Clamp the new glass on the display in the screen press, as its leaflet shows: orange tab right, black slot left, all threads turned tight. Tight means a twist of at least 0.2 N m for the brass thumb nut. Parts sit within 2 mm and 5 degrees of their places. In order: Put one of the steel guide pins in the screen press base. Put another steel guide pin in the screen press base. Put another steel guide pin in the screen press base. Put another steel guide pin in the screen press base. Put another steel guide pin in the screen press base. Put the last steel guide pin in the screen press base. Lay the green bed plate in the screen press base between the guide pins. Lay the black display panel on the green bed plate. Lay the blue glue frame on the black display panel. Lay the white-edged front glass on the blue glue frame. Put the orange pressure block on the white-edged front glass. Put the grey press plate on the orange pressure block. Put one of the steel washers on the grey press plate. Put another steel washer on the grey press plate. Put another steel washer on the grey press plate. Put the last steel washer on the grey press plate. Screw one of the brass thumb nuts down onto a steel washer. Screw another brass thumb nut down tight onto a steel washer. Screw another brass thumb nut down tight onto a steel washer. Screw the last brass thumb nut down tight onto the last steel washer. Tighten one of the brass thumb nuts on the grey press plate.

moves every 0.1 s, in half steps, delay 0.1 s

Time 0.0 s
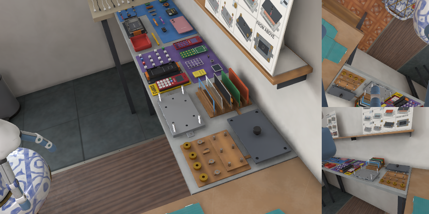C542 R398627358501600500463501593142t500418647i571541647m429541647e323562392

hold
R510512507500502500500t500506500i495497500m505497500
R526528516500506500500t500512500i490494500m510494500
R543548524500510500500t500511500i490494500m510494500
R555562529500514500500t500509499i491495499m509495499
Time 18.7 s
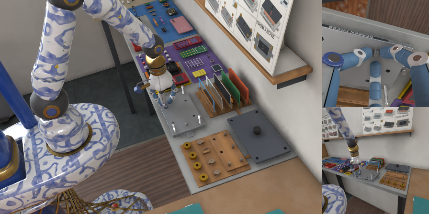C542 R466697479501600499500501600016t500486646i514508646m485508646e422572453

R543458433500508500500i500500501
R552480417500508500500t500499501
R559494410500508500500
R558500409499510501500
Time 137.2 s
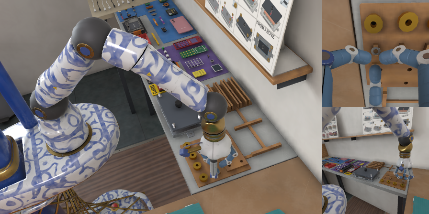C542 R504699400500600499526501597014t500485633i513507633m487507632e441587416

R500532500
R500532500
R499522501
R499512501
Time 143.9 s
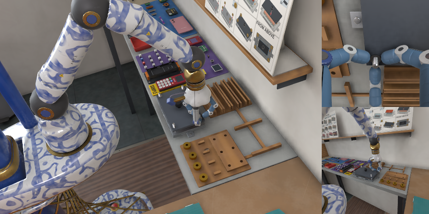C542 R497699453501600499526501597019t500483633i515509633m485508632e438581440

R499466499
R500464497t500498500i502500500m498501500
R498470482499500504500t500492500i507503500m493504500
R495478465499500507500t500487500i511506500m489507500
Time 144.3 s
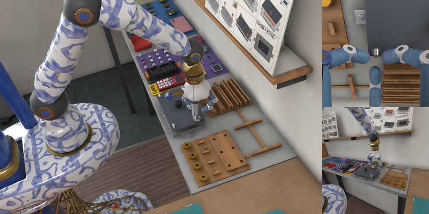C542 R496692453501600499526501597021t500481633i516509633m484509632e435578440

R491482456497500509500t500485503i514508505m486508505
R491482454497500509500t500486509i516509512m485509512
R493488452497500509500t500483513i513508511m485509513
R491496448498500511500t500485509i513508508m487508508
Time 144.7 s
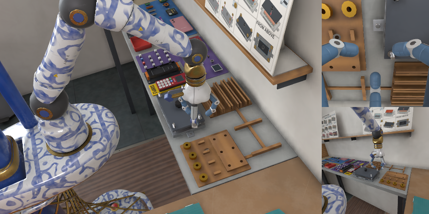C542 R495688443495600498526504597059t500463639i533519641m467519641e433577436

R491500448498500511500
R491500448496500510500t500496501m496502501
R490506449496500510500t500498500
R491512454497500509500
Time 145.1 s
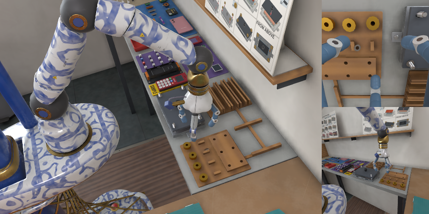C542 R492688431486599495525508596083t500450646i543525646m457525646e435578432

R493516455497500509500
R493516458497500509500
R495518470
R497518486499500501500
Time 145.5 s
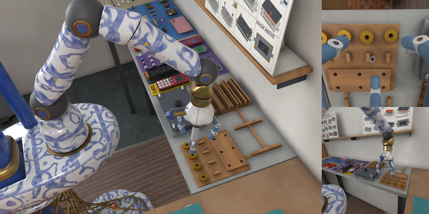C542 R491691423481598494524510596084t500450647i543525646m456525647e437581429

R498518496
R500518500
R500512500
hold
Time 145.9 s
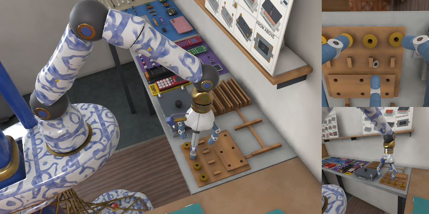C542 R491695422481598494524511596084t500450647i543525646m456525647e439582428

hold
hold
R499512501
R499526504499500501500
R499528504
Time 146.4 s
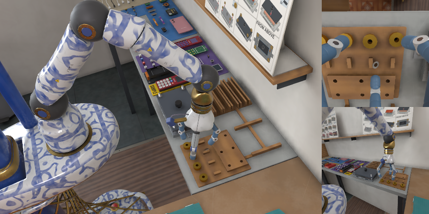C542 R491696422481598494524511596084t500450647i543525646m456525647e440583428

R499522501
R493512499500500503500
R488502495499500504500
R483498495497500509500
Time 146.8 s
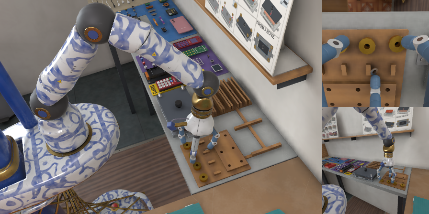C542 R490701422480598493524512596084t500450647i543525646m456525646e442585429

R479496494498500511500
R479496494498500511500
R480496495496500510500
R486498498497500509500
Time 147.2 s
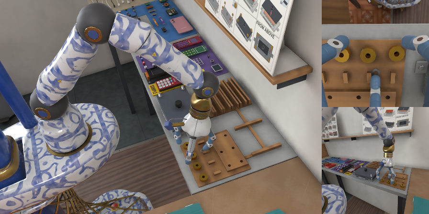C542 R486700421473596492523515596084t500450647i543525646m456525646e442585429

R493498499
R497500497500500503500
hold
hold
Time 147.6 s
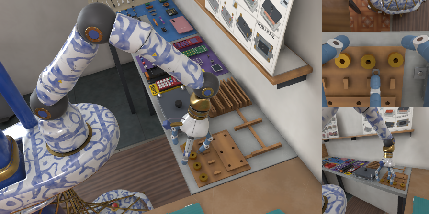C542 R484700420470595491523517596084t500450647i543525646m457525646e443585429

hold
R506480500496506496500t500503500i497498500m503498500
R513462498490514488500t500505500i496497500m504497500
R522466494482530472500t500505500i496497500m504497500
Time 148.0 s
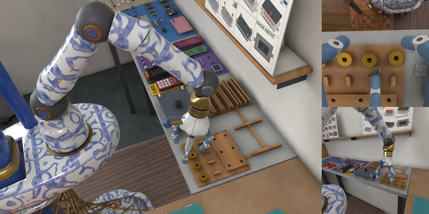C542 R485697420472595489526518595081t500451647i542524646m458524647e442585429

R529484489477544460500t500502500i499500500m501500500
R531494488479548453500t500504500i495497500m505497500
R529498489481546453500t500502499i498499499m502499499
R522506491487534464500t500503500i497498500m504498500
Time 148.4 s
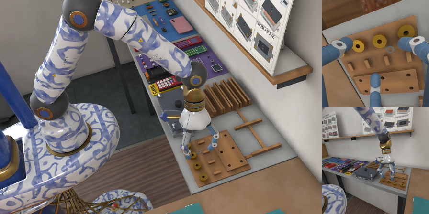C542 R491694418495598481559518579071t500456647i538522646m462522647e435578435

R513512495492518479500t500506499i493496499m508496499
R506508497495508490500t500500499i500500499m500500499
R501502499
hold
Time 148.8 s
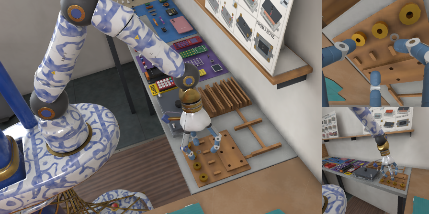C542 R494695417506597476571513569064t500459645i534520645m466520645e433577439

Ri502501500
R500502500
R500514500
R500526500501500499500
R499528501
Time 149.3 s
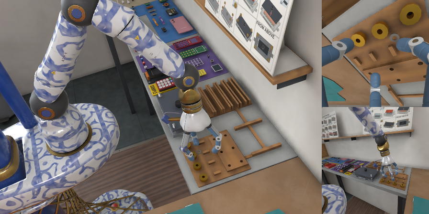C542 R494697417506597476571513569069t500457645i537521645m463521645e434578439

R500522500
R501514493
R505506483
R508500474
